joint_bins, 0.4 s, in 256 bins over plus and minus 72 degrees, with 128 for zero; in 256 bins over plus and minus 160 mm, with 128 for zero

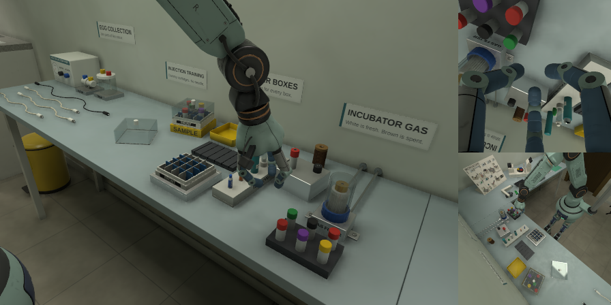R joints 29 22 107 11 25 -118, 466 -259 128, 28 -14 -95, 17 98 -9, 29, tips 0 -23 147, 19 12 146, -19 11 147. Torso joints 247. Base. Camera -2 -529 469, 68 56 -47, 65 -76 4

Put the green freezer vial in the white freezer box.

135 138 118 130 131 123 53 128 128 128 128 128 128 128 128 128 128 128 128 128
